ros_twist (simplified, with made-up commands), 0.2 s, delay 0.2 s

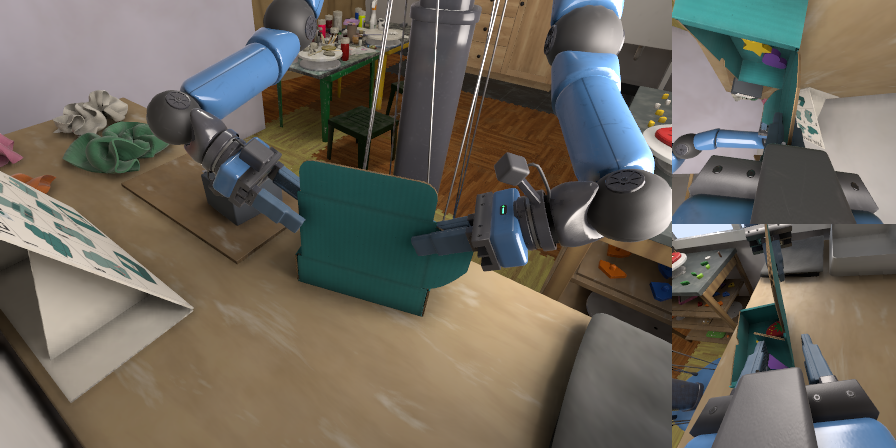R 643 -102 938, 3 87 -50, 100 -4 -1, 49. L 654 79 939, -2 -87 -50, 100 -1 -2, 7. Base. Camera 1056 85 1286, -73 -24 -64, -32 95 1

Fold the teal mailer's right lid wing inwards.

right_twist: {linear: {x: 0.000, y: 0.000, z: 0.000}, angular: {x: 0.00, y: 0.00, z: 0.00}}
right_gripper: {position: 0.048}
left_twist: {linear: {x: 0.000, y: 0.000, z: 0.000}, angular: {x: 0.00, y: 0.00, z: 0.00}}
left_gripper: {position: 0.000}
cmd_vel: {linear: {x: 0.000, y: 0.000}, angular: {z: 0.00}}
